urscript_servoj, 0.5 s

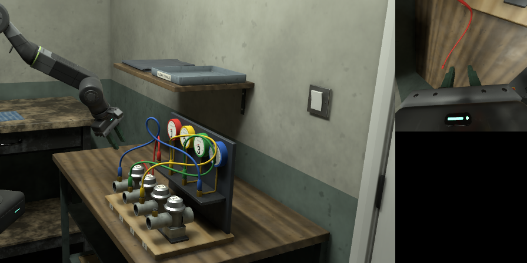R joints -30 18 99 18 36 44, 485 219 153, 31 39 -87, -36 -80 -48, 31. Torso joints 432. Base. Camera 954 -1321 648, -12 96 -27, 99 13 5
servoj([-0.5191, 0.3199, 1.7312, 0.3183, 0.6287, 0.7596])
rq_move(184)
set_torso([0.432])
set_base([0.000, 0.000, 0.0000])

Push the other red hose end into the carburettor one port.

servoj([-0.6107, 0.4393, 1.6342, 0.4006, 0.7425, 1.1009])
set_base([0.000, 0.000, 0.0001])
